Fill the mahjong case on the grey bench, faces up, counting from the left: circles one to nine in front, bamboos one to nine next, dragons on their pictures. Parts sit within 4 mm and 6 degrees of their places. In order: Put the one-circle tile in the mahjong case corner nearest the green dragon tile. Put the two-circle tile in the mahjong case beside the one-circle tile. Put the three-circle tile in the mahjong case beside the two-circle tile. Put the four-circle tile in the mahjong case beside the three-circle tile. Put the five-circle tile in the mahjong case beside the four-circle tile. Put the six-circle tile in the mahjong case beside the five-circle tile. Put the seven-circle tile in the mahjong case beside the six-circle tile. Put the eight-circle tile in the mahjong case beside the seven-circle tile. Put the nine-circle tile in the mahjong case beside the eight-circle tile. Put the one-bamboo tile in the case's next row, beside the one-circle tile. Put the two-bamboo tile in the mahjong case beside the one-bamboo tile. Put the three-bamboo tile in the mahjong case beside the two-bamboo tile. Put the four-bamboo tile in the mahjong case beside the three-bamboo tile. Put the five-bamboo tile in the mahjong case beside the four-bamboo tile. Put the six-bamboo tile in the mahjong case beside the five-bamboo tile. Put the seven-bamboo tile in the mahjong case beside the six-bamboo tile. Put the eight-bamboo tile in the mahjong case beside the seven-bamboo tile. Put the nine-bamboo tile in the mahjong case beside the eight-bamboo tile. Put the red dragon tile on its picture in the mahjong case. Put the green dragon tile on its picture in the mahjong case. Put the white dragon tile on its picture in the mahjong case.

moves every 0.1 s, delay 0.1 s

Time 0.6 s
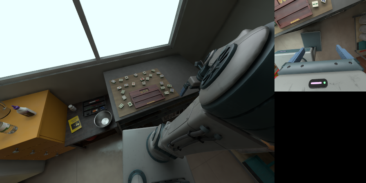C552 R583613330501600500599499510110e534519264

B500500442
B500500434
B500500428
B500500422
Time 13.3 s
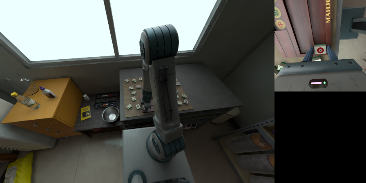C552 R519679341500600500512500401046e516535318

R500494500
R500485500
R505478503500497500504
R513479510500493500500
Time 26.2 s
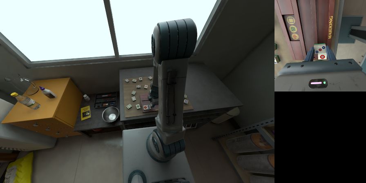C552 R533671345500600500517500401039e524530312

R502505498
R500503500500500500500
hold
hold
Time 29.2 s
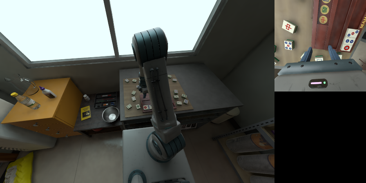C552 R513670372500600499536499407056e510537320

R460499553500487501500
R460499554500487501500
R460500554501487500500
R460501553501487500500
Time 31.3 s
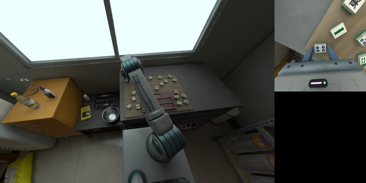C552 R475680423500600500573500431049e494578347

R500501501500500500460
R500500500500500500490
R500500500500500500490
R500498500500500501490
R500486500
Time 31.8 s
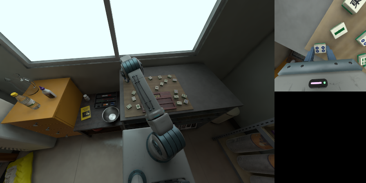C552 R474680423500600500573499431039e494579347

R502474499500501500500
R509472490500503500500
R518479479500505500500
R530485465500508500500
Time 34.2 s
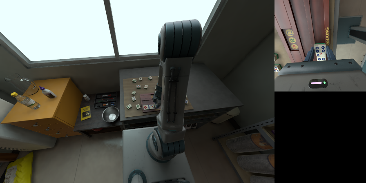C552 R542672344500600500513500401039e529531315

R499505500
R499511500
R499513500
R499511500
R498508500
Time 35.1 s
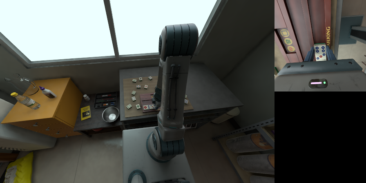C552 R541678344500600500513500401039e531534321

R499501500500500500510
R500500500500500500507
hold
R500500500
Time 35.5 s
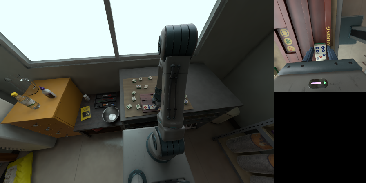C552 R541678344500600500513500401046e531534321

R500499500
R500490500
R499481501500499500504
R494478509500493500500
R487482520500486500503
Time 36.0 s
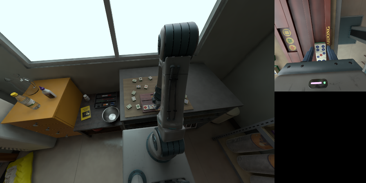C552 R541675344500600500513500401049e529532317

R479490535500475500500
R472496545500467500504
R468499551500462500500
R467500553500461500500
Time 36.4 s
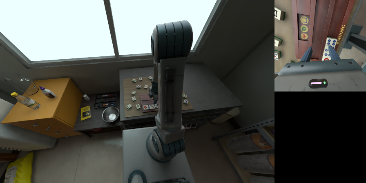C552 R534670357500600500543500410056e523532317

R467499553501461500500
R467500553501461500500
R467500553501461500500
R468502551500462500500
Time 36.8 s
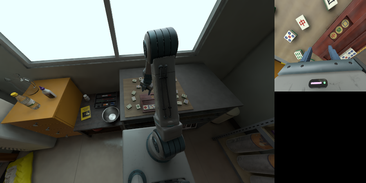C552 R520670378500600500584500445056e519539325

R471505546500466500500
R476509539501471500500
R483509529501479501500
R489507518501487501500
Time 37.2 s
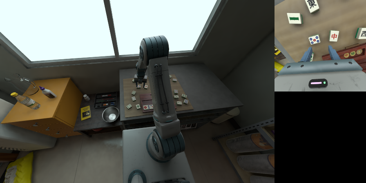C552 R509672396501600499600499490056e517549336

R495503508500494500500
R498501502
hold
hold
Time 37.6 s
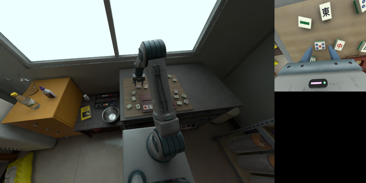C552 R506674401500600499600500503056e517552339

R498508501501498500500
R496515502501497500500
R497517502500497500500
R499512502500499500493
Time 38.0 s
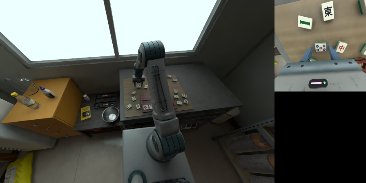C552 R505678402500600500600500505056e516554340

R501507500
R500503500500500500460
R500501500500500500460
R500501499500500500490
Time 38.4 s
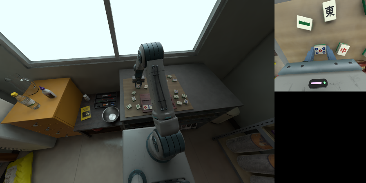C552 R505680402500600500600500506039e516556342

R500501499500500500490
R500498499500500500490
R500487500
R501475498500501501500
R508472491500507500500
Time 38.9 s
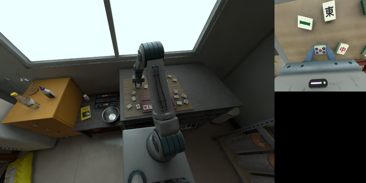C552 R505677402500600500600500506039e516555341

R516478480500515500500
R527485466499526500500
R536489455499534500500
R541494448500539500500
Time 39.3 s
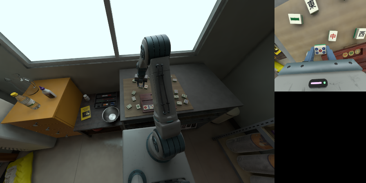C552 R512669392500600500598500480039e518546333

R542498448500540500500
R542500447499540500500
R542501448499540500500
R541501448499540500500
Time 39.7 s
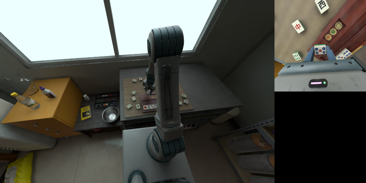C552 R529668371500600500573500431039e522536322

R540501449499539500500
R537503455500535500500
R531507462500529500500
R522508473499521500500
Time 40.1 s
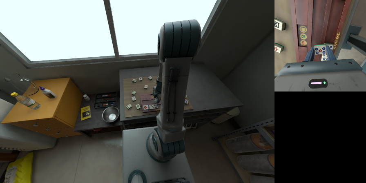C552 R544669352500600501529501404039e528531315

R514507483499513500500
R507506492500506499500
R502505497500502499500
R500503499
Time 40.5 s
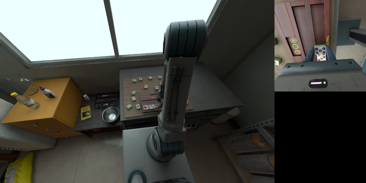C552 R550672345500600500513500401039e532531315

R500501500
hold
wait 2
R502500500
R504501500
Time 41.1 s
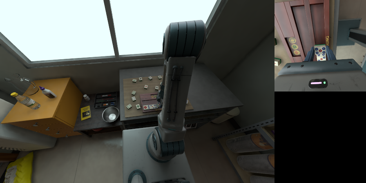C552 R550672345500600500513500401039e532531316

R503506500
R501510500
R500512500
R499511500
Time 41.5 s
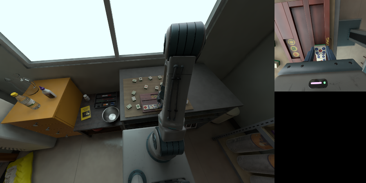C552 R551675345500600500513500401039e534533318

R499509500
R498507500
hold
R499501500
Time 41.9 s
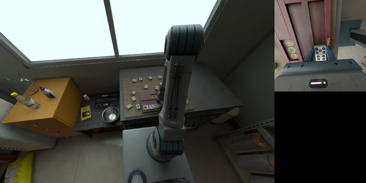C552 R550678345500600500513500401039e536535322

hold
hold
R500500500500500500510
R500500500500500500507
hold
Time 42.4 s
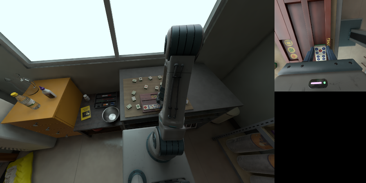C552 R550678345500600500513500401049e536535322

hold
R500495500
R500485500
R506479501500502500500
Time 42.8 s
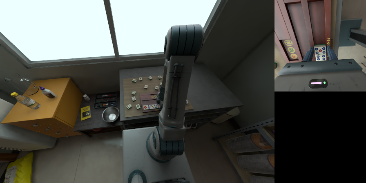C552 R550678345500600500513500401046e535535321

R517479503500506500500
R536486507500511501503
R554493511500516501500
R566499513500520500500
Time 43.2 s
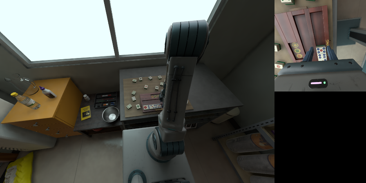C552 R557670346500600500505500400049e535531316

R569500514500521500500
R569500514500521500500
R570500514500521500500
R566500513500520499500
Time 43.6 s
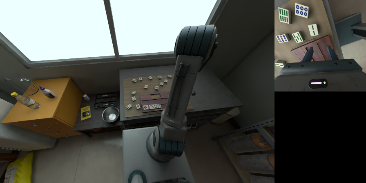C552 R584670351499600500477500403049e546536322

R558501511500517499500
R544504509500513499500
R530508506500509500500
R517509504501505500500
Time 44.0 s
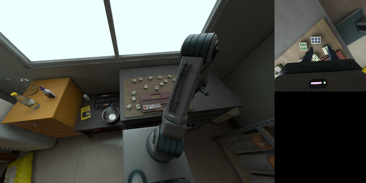C552 R607671356500600500454499411049e556544330

R507508502
R502505501500501499500
hold
R500500500
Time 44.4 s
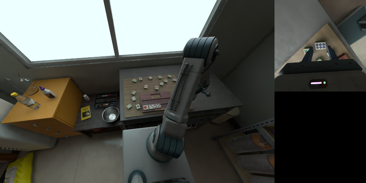C552 R612674357500600500450500413049e559547332

hold
hold
R500507499
R501514498
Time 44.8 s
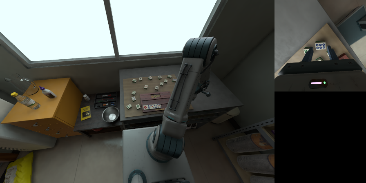C552 R612674356500600500450500413049e559547332

R502516498
R501512499501500500496
R500507499
R500503500500500500460
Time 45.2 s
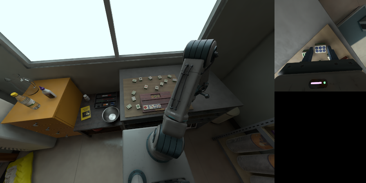C552 R612679356500600500450500413049e562550334

R500501500500500500460
R500498500500500500490
R500487500500500500490
R498475500500500500490
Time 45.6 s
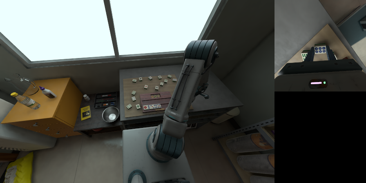C552 R612680356500600500450500414039e562550334

R488473498500497500500
R476479495500492500500
R460485492499486500500
R446489489500481500500
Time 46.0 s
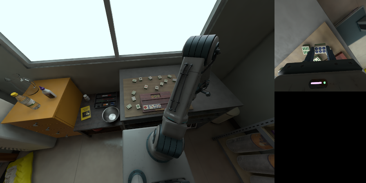C552 R608671355500600500454500411039e557544329

R438494488500479500500
R438498487500479500500
R438500488499479500500
R439501488499479501500
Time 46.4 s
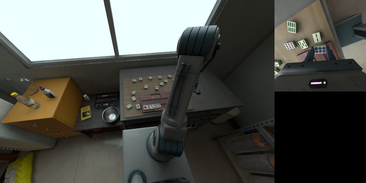C552 R585668351500600501480501402039e546535321

R445504489500481501500
R455508491500484500500
R468509494500489500500
R479507496499493500500
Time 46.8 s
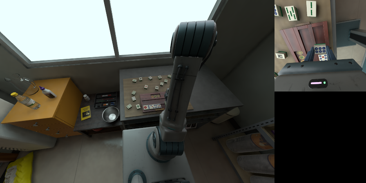C552 R563669347500600500506500400039e538531316

R490506498
R497505499
R500503500
hold
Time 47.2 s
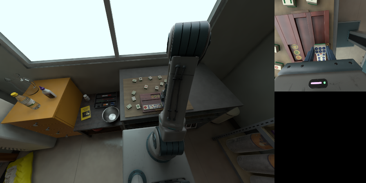C552 R557672346500600499512499401039e536532317

hold
R500505500
R501511500
R500513500
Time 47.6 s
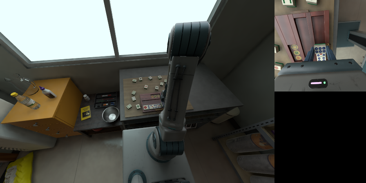C552 R557673346500600500512500401039e536532318

R500511500
R498508499
R498507500
R498504500
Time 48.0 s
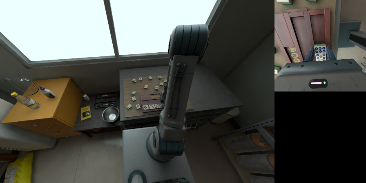C552 R557677346500600499512499401039e539535322

hold
hold
R500501500500500500510
R500501500500500500507
hold
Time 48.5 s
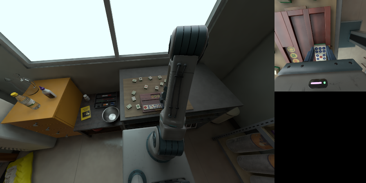C552 R557678346500600500512500401039e539536323

hold
hold
hold
R500500500
hold
